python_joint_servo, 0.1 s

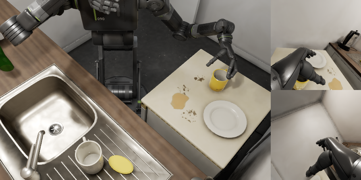R joints 99 24 -49 137 -142 78 -45, 311 75 1393, 20 97 -17, 92 -12 37, 96, tips 15 -12 123, 21 106 124, 4 106 125, -13 107 122, -28 104 102. L joints -14 31 63 115 76 -74 35, 335 523 1028, 62 -57 -53, -71 -71 -6, 94, tips 15 8 124, 21 -100 126, 4 -103 125, -13 -103 122, -28 -100 105. Torso joints 314. Camera 1062 135 1896, -58 0 -82, 0 100 0
right.servo_j([1.721, 0.422, -0.862, 2.385, -2.471, 1.355, -0.793])
right.gripper.move(0.096)
right.move_thumb(0.015, -0.012, 0.123)
right.move_index(0.021, 0.106, 0.124)
right.move_middle(0.004, 0.106, 0.125)
right.move_ring(-0.013, 0.107, 0.122)
right.move_little(-0.028, 0.104, 0.102)
left.servo_j([-0.242, 0.540, 1.106, 2.013, 1.318, -1.284, 0.615])
left.gripper.move(0.094)
left.move_thumb(0.015, 0.008, 0.124)
left.move_index(0.021, -0.100, 0.126)
left.move_middle(0.004, -0.103, 0.125)
left.move_ring(-0.013, -0.103, 0.122)
left.move_little(-0.028, -0.100, 0.105)
torso.move(0.314)

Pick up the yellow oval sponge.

left.servo_j([-0.179, 0.571, 0.947, 2.069, 1.223, -1.240, 0.694])
left.gripper.move(0.095)
left.move_thumb(0.015, 0.008, 0.125)
left.move_index(0.021, -0.102, 0.126)
left.move_little(-0.028, -0.102, 0.103)
